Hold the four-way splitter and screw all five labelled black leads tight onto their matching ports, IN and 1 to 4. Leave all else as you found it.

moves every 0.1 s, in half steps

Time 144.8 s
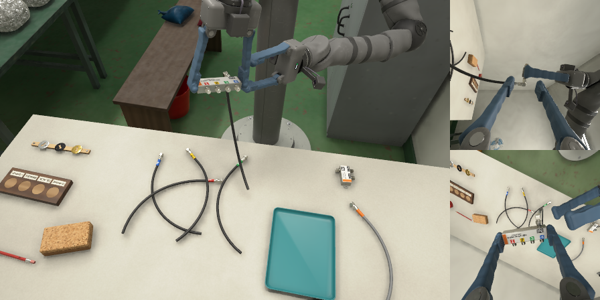C552 R493611381480597484593524529097e468566463 L508615395426475438519403516049e633641468

R510504525481606481500
R518506523481606481500
R522508523480606483500e488470510
R524508524478606482500
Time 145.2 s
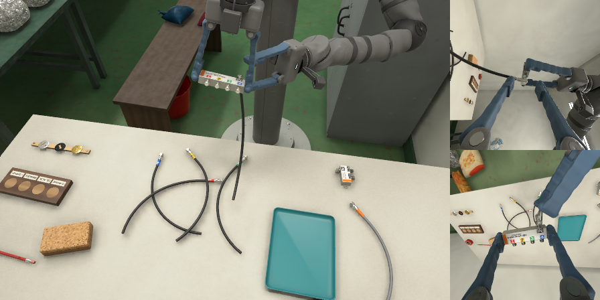C552 R495612384480597484595515474097e465563465 L508615394426475437519403516049e633641468

R528508524478606482500
R537512533480598483500
R553518545485580485500
R563522553489556490500
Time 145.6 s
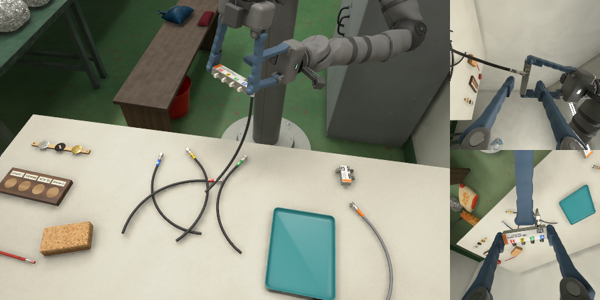C552 R501614389480597484572503431097e464558466 L508615394426475437520403516049e633641468

R563520553
R548516543497516496500
R529510526
hold
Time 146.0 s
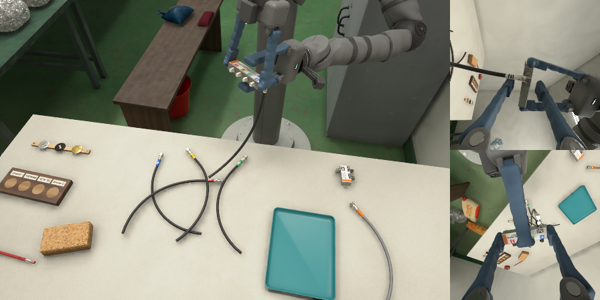C552 R509616395480597484564500424097e464555467 L508615395426475437520403516049e633641468

hold
hold
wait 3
L500500500500500500460
L500500500500500500460
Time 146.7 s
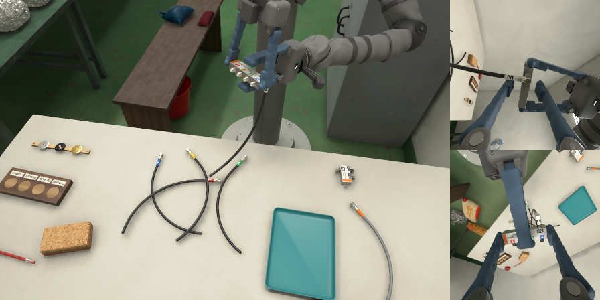C552 R509616396481597484564500423097e464555467 L508615395426475437519403516049e633641468

L500500500500500500460
hold
L500500500500500500469
hold
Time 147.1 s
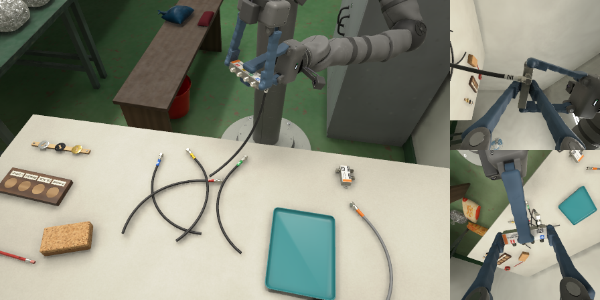C552 R509616396481597484564500423097e464555467 L508615394426475437520403516016e633641468

hold
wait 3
R500500500500500500527
hold
hold
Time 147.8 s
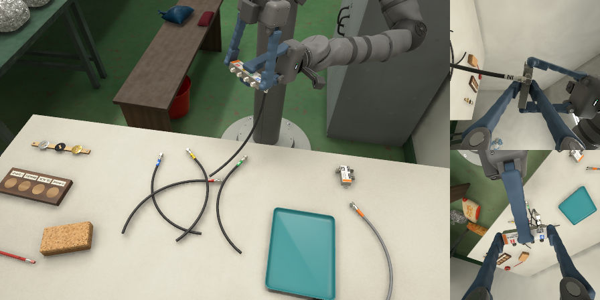C552 R509616396481597484564500423110e464555467 L508615395426475437519403516016e633641468

hold
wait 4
R504484502
R508458506
R513418514 L500498500505502503500
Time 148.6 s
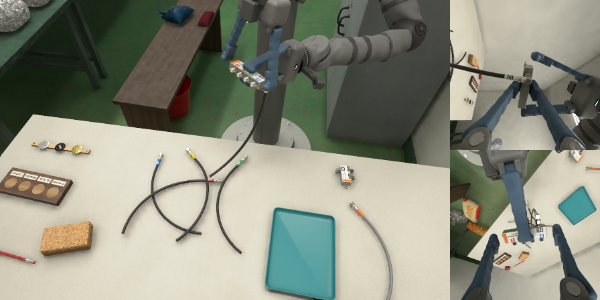C552 R509615396481597484564500423124e464554467 L508615394426475437519403516016e633641468

R515380519 L502500501515504510500
R489378517500498500500 L506500501531506518500
R440408507502496501500 L509502500546508528500
R396454496505478503500 L512502499556510536500
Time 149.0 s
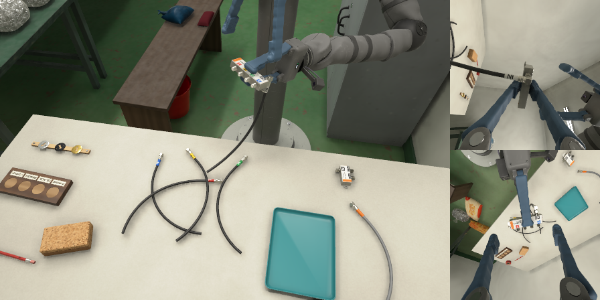C552 R509598398481597483565500424124e465545470 L509615395426477436527404504016e633641468

R374494487512452506500 L513502497563510539500
R377518486516426508500 L514502498566508543500e510498503
R387528484520410510500 L516502499566508543500e508498502
R395532486520402513500 L513502500560506540500
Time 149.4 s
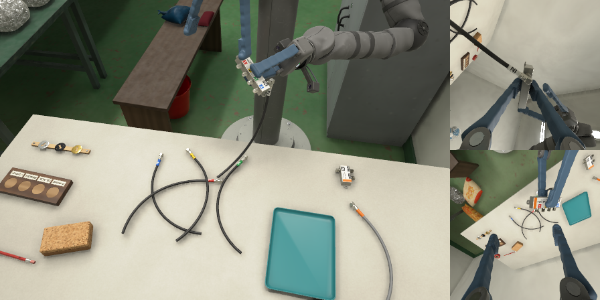C552 R490598396483597485585507447124e453550472 L511616394428483433546416471016e635641469

R402530485520398513500 L512502499551504533500
R410530487519394512500 L507500499535504523500
R414528487519394512500e456568502 L503500499519502515500
R421532488519394512500
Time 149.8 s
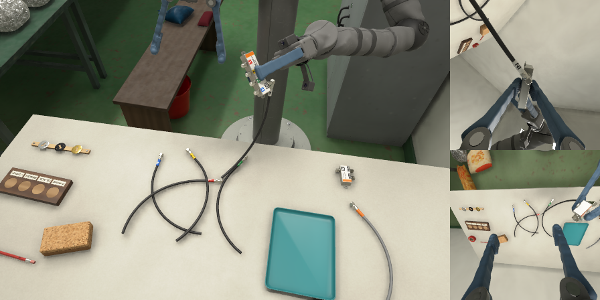C552 R476602394485598486599515500124e444560473 L512616394428488431556432453016e635641469

R427536489517394511500
R433544490517392511500
R439550491515392510500
R447556493515392510500
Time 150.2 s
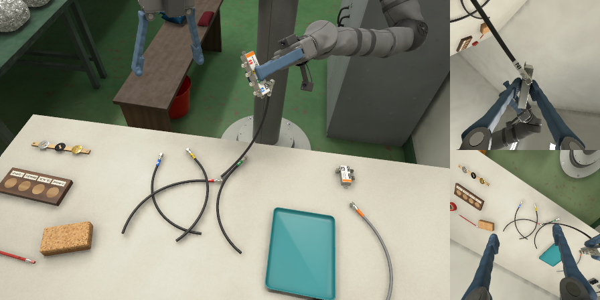C552 R466608393488598487582517554124e440570473 L512616394428487431558434452016e635642470

R457562496515392510500
R465568498515392510500
R471572499513392509500
R476574499512392508500e496580503
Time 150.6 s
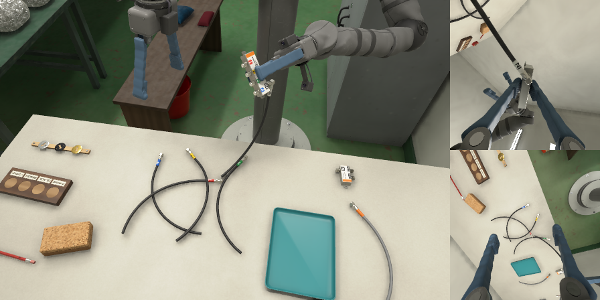C552 R460618392490599488539514591124e438581473 L512616394428487431558434452016e635642470

R479574498512392508500
R479576498510392507500
R479578498510392507500
R478580500510392507500
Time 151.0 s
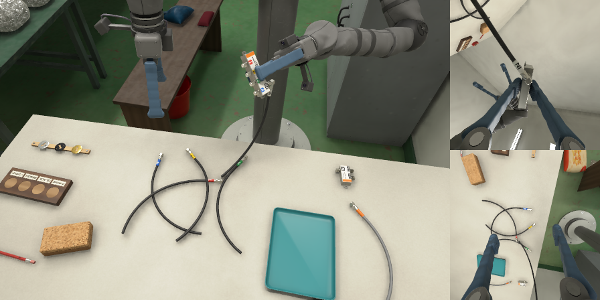C552 R456629392493599490484509598124e438592474 L512616394428487431558434452016e635642470

R478584500507392508500
R476586499507392508500
R475590501506392505500
R473596500506392505500
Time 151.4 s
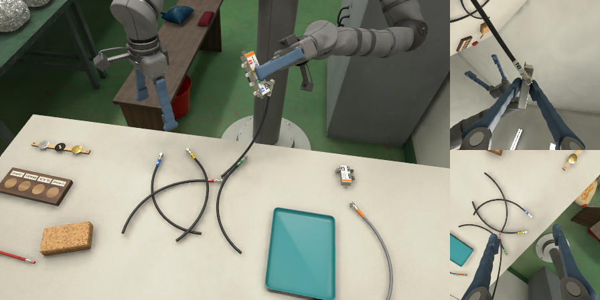C552 R453642392495599491434504575124e438602476 L512616394428487431558434452016e635642470

R471604499506394505500
R471602499504404505500
R476590499503422504500
R482566500501446503500
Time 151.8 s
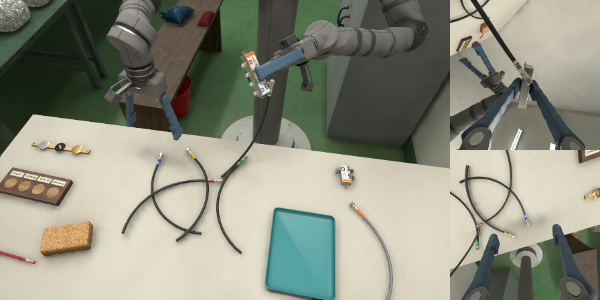C552 R449657392498600492405501532124e440611477 L512616394428487431558434452016e635642470

R489540499
R494520499499486502500
hold
hold
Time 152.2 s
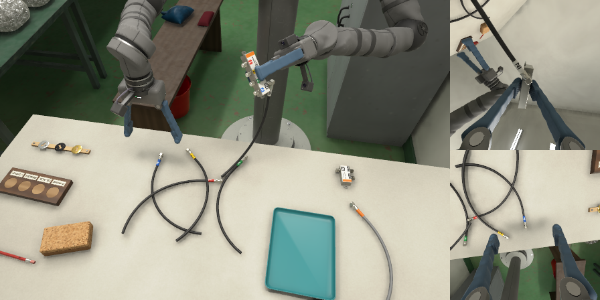C552 R447662391498600492402500519124e440613478 L512616394428487431558434452016e635642470

hold
hold
R499506497500500500460
R499512493500500500460
R498522486500500500460
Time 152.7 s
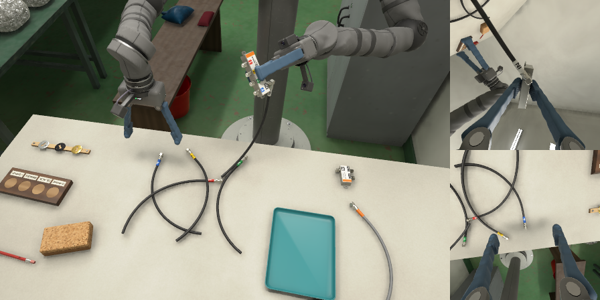C552 R447663391498600492402500519124e440613478 L512616394428487431558434452016e635642470

R497528480
R496534478498500499460
R496536478498498499460
R495538479498500499460
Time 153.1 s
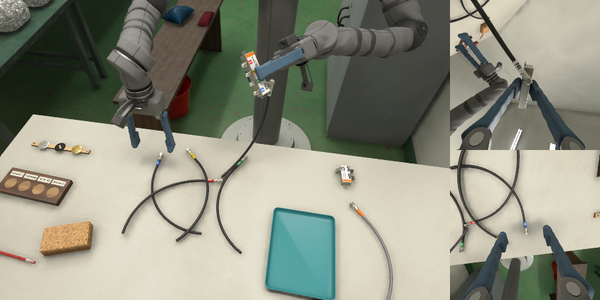C552 R447668388499600492402500519083e443613476 L512616394428487431558434452016e635642470

R496538482500500500460
R498540486499500502460
R498542490499500502466
R499544493
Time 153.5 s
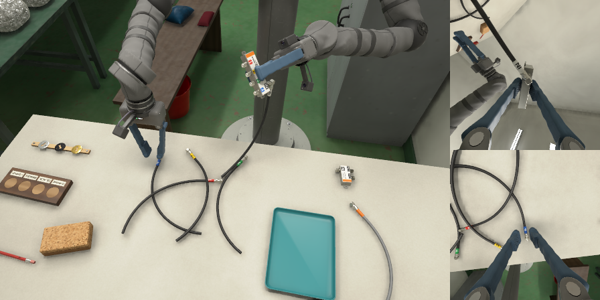C552 R446674386499600492402500519018e447613474 L512616394428487431558434452016e635642470

R500544496
R499544497
R498542499
R498538499
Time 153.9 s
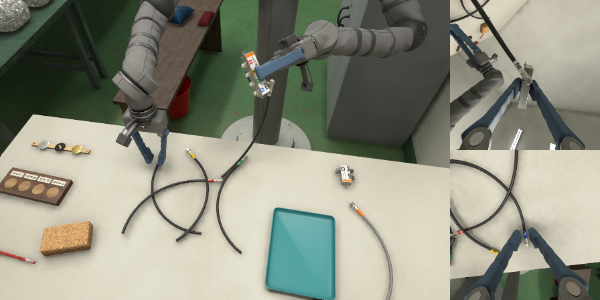C552 R446681385498600492402500519018e449614474 L512616394428487431558434452016e635642470

R500530500
R500526500
R500522500
R500520500
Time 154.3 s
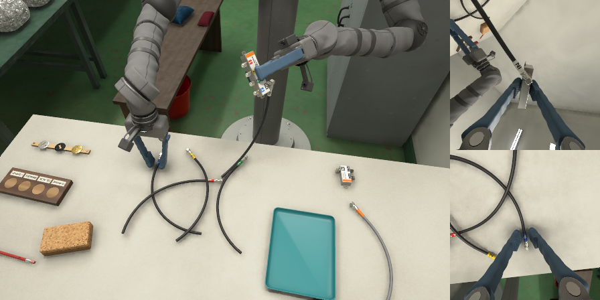C552 R446685385498600492402500519018e450616474 L512616394428487431558434452016e635642470

R500516500
R500510500
R500508500
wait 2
R500508500500500500491
hold
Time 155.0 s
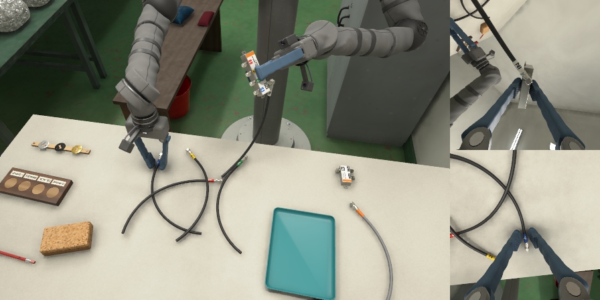C552 R446686385498600492402500519018e451616474 L512616394428487431558434452016e635642470

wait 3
L500500500
hold
hold
R500506500498500499495
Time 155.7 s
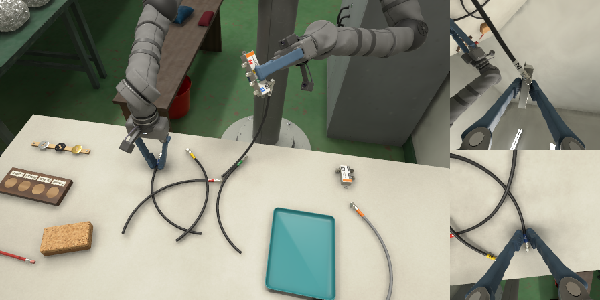C552 R446686385498600492402500519008e451616474 L513616394428487431558434452016e635642470

hold
hold
R500506500500500500500
hold
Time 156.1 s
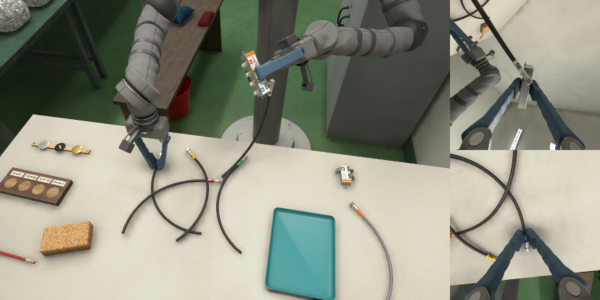C552 R446686385498600491402500519006e450616474 L513616394428487431558434452016e635642470

hold
hold
hold
R499482502 L479500514500504500500
R499454502 L461500527500508500500
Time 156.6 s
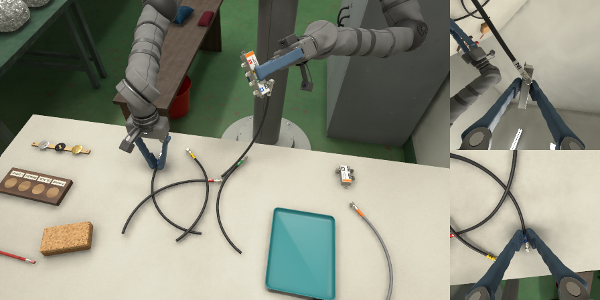C552 R446685385498600491402500519006e450616474 L512616395428487432557434452016e635642470

R500414500 L444498539500512500500
R500382500 L443498540500512500500
R500364500 L458500530
R500356500500504500500
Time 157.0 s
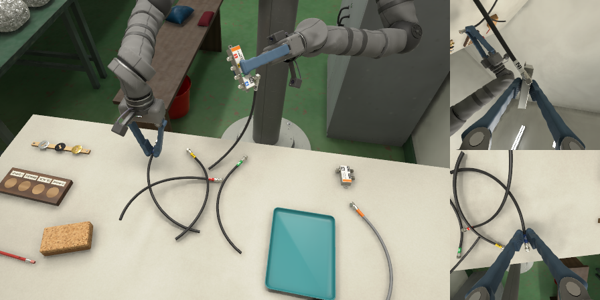C552 R446669385498600491402500519006e447613474 L504616400424487436555434449016e630643469

R507354499499514502500
R519358498498524504500
R537366494497536505500
R556376493495542504500
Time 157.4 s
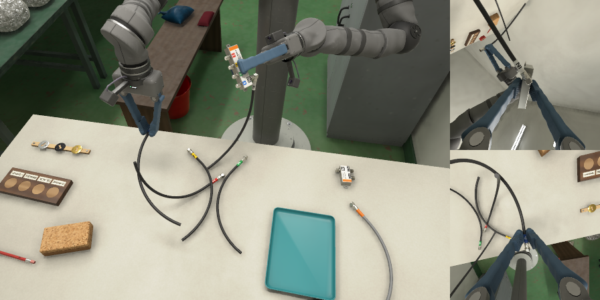C552 R449647385496599490405499531006e445605472 L503616401424487436554434448016e630643469

R573388490495548506500
R585400488493550505500
R594408488493552505500
R602416485491552504500
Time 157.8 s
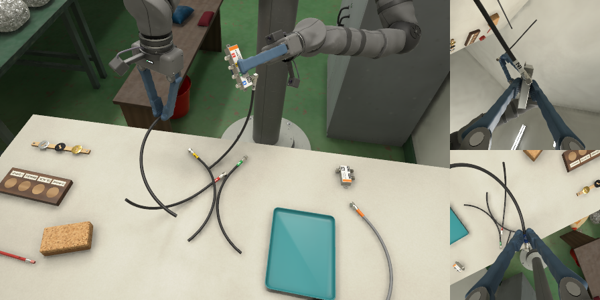C552 R462632383490599488416498554006e451597468 L503616401424487436554434449016e630643469

R608422486491550504500
R616428488491548504500
R625440493491538504500
R625452502494528503500
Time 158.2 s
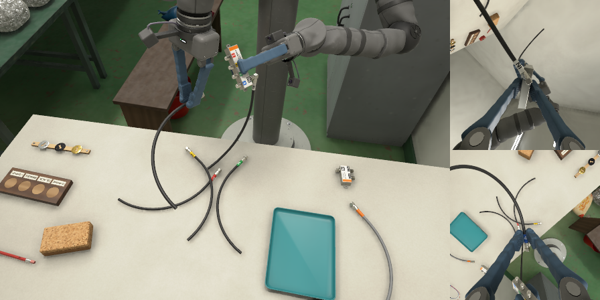C552 R479622381484598486431499573006e461589464 L503616401424487436554434449016e630643469

R608476513495518502500
R580498523e515490497
R549508523
hold
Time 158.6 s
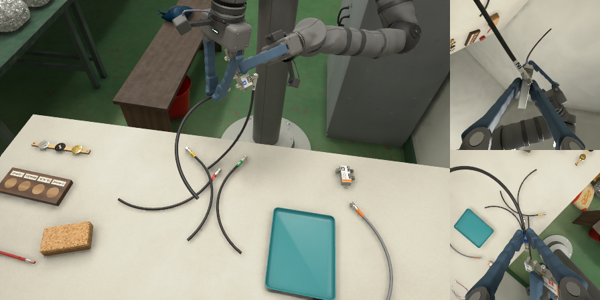C552 R492620384482597485436500577006e466587462 L503616401424487436554434448016e630643469

hold
hold
hold
hold
R509504505
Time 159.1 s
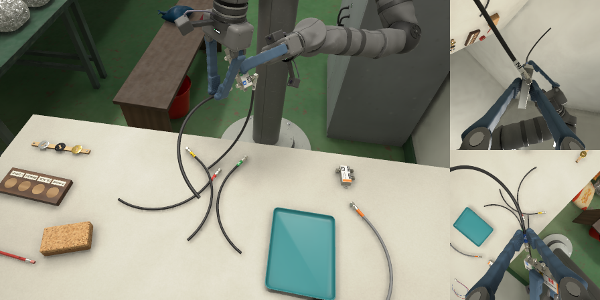C552 R492621384483597486436500577006e466587462 L503616401424487436554434448016e630643469

R514506507
R515508510
R513506509
hold
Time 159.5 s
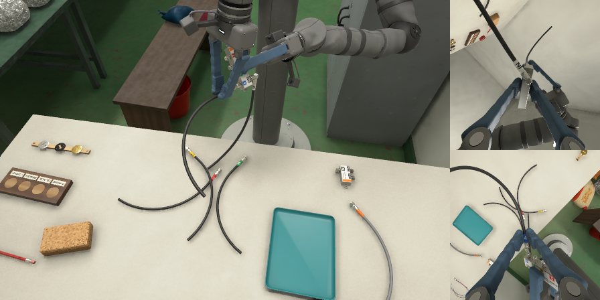C552 R494622386483597485436500577006e465587462 L503616401424487436554434448016e630643469

hold
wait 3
R499498502
R499496502
R501496503
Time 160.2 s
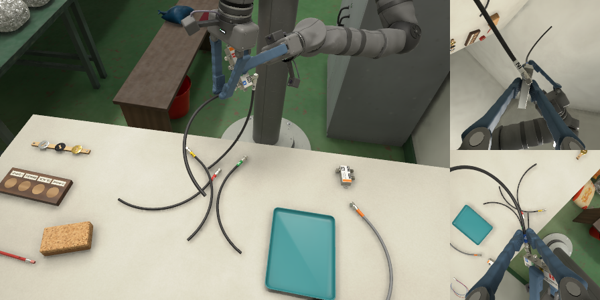C552 R495622386483597486436500577006e465587462 L503616401424487436554434448016e630643469

R503498504e493490501
R504500505e493486501
R504500505e490484502
R506502505
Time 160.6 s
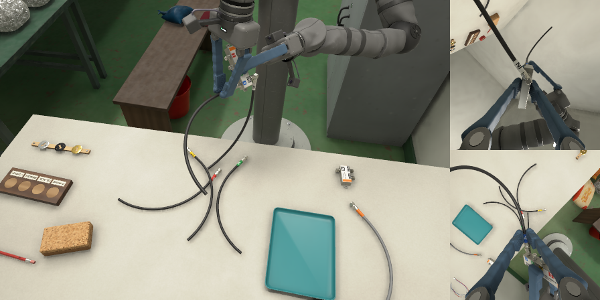C552 R495621387483597485436500577006e464586463 L503616401424487436554434448016e630643469

R508500506
R508500506
hold
hold
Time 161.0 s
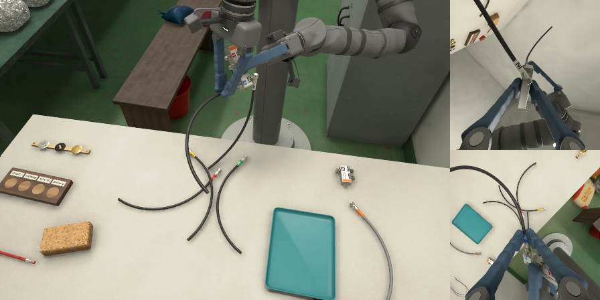C552 R496622388483597485436500577006e463585463 L503616401424487436554434449016e630643469

hold
R504500502500500500512
hold
hold
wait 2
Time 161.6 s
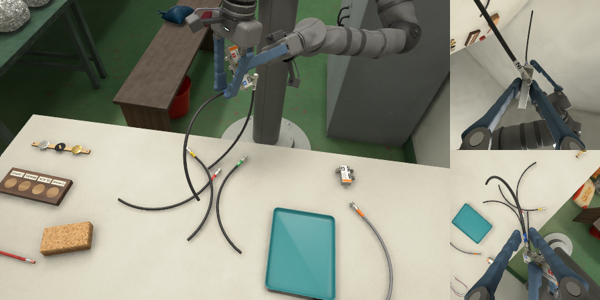C552 R496622388483597485436500577018e463585463 L503616401424487436554434448016e630643469

hold
hold
hold
R502500501504500497500 L502498501504502505500
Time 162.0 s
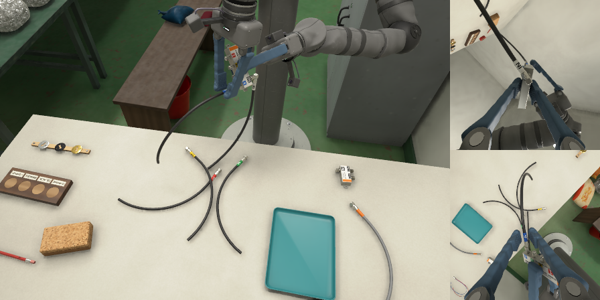C552 R496622388483597485436500577018e463585463 L503616401424487436554434448016e630643469

R510504507513500484500 L508492493534506526500
R519508516527500469500 L515486483566512555500
R527512523535500458500 L522484475593516577500
R529512526540500453500 L526488471607518589500
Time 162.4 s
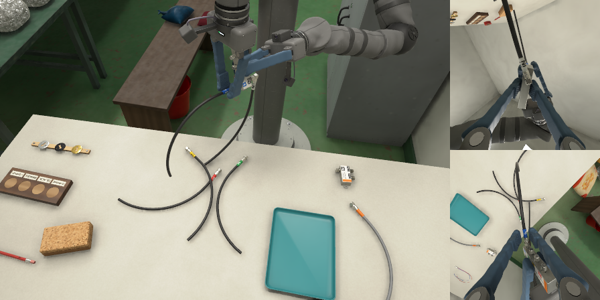C552 R499623390497600498436500577018e465584462 L505614399423488437563470429016e629645471

R526510520530500464500 L528494467611518594500
R516506513 L528502467613518595500e478538534
R506502505507500490500 L526510466613516595500e475538535
L525516470606516591500
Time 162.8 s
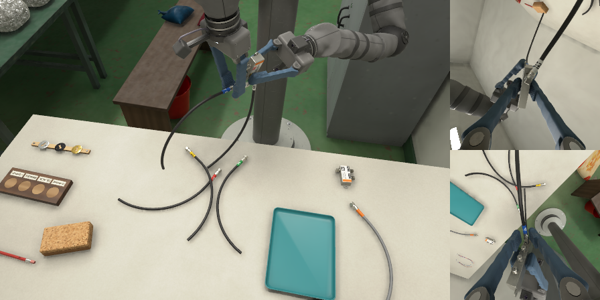C552 R501624392510599509436500577018e468583462 L509615394423488437553545428016e626651476

L515516479578512567500
R500500500 L509510487547506540500
L504504493520502517500
hold
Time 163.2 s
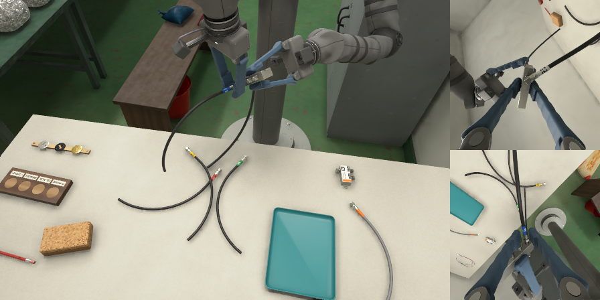C552 R501624392510599509436500577018e468583462 L511616392424488437536573442016e624654479

L500500500
hold
hold
hold
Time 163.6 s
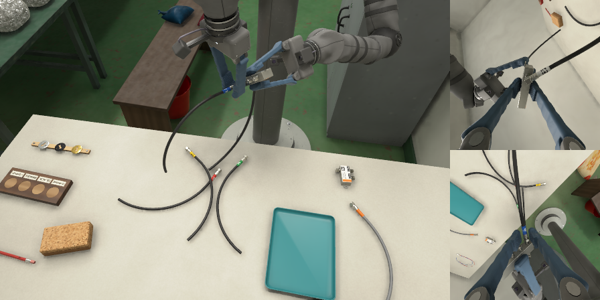C552 R501624392510599509436500577018e468583462 L511616392424488437536573443016e623655479

hold
R500500500500500500489
hold
hold
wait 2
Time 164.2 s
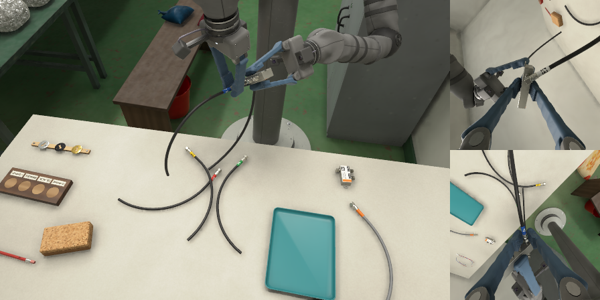C552 R501624392510599509436500577010e468583462 L511616391424488436536573442016e623655479

hold
hold
hold
L495498504490500493500
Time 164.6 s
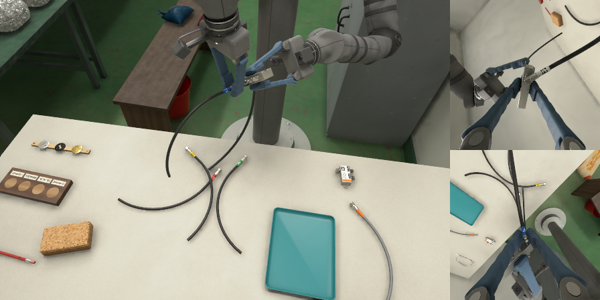C552 R501624392510599509436500577010e468583462 L511616391424488436536573442016e623655479

L491490513458494465500
L484484523421488435500
L477484531395484412500
L473488535381482400500
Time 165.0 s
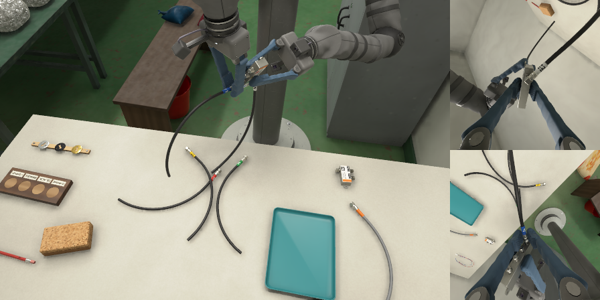C552 R501624392510599509436500577010e468583462 L509614394424488436555542427016e625653477

L470498536376482395500
L468508535376482395500
L470518532376482395500e529444452
L475522527388482404500
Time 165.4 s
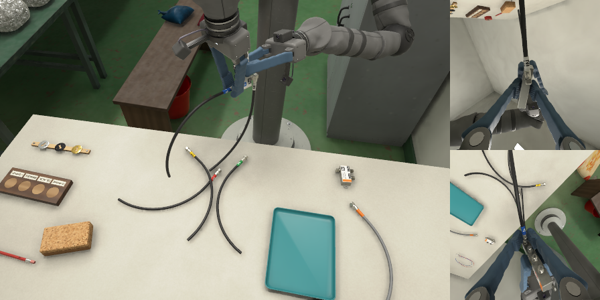C552 R501624392510599509436500577010e468583462 L505614399424487436563460434016e628647471

L484518519419488431500
R502498501
L496504503
hold
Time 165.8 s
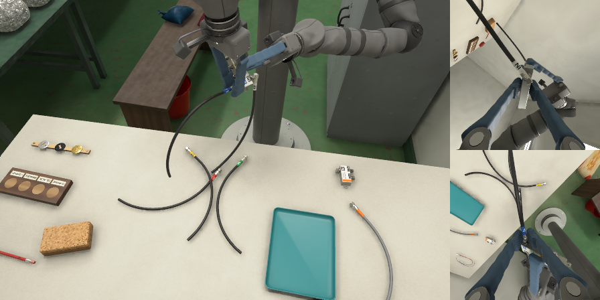C552 R502624392510599509436500577010e468583462 L503617402424487436548423458016e630642467

hold
hold
hold
hold
R500498500500500500510
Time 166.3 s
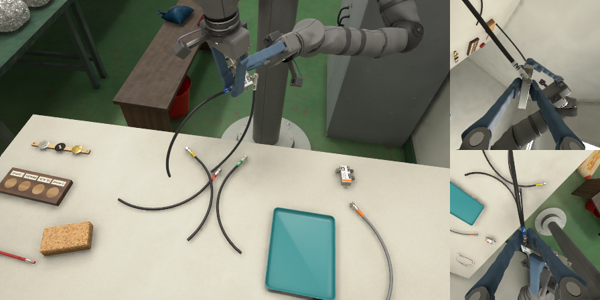C552 R502624392510599509436500577010e468583462 L502617402424487436548423458016e631641467

R500498500500500500508
hold
hold
hold
